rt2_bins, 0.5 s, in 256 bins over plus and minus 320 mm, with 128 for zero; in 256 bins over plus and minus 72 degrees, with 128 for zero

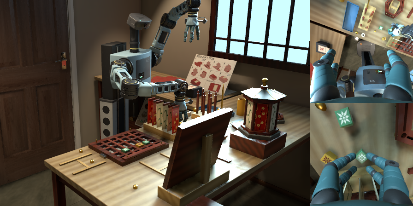R 452 -186 58, 0 0 -100, 85 -53 0, 22, tips 18 -19 131, 19 18 131, -19 19 131, -19 -19 131. L 396 114 503, 0 0 -100, 0 -100 0, 112, tips 19 66 131, 19 -66 131, -19 -66 131, -19 66 131. Base. Camera 1138 -1913 765, -42 86 -30, 90 44 2

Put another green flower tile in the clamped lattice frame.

0 128 128 119 128 128 128 221 128 129 128 128 127 128 128 127 128 128 129 128 128 128 128 128 128 128 0 128 128 128 128 128 128 128 128 128 128 128 128 128 128 128
